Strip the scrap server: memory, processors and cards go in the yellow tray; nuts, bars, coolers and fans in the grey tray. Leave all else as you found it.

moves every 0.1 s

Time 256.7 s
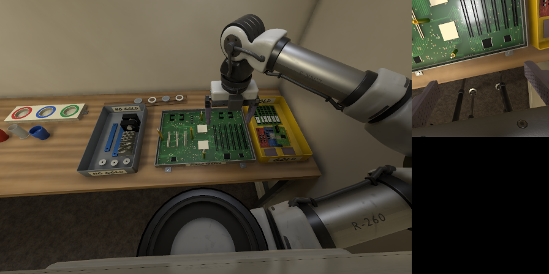C554 R518594330500600500600500506110e583546268 E498554

hold
hold
hold
hold
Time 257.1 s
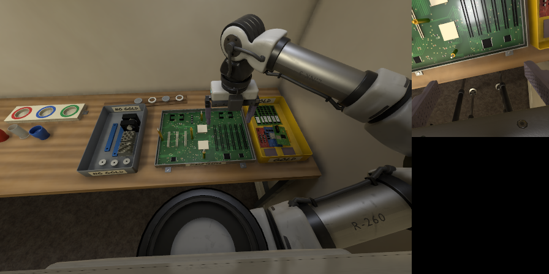C554 R518594330500600500600500506110e583546268 E498554

done
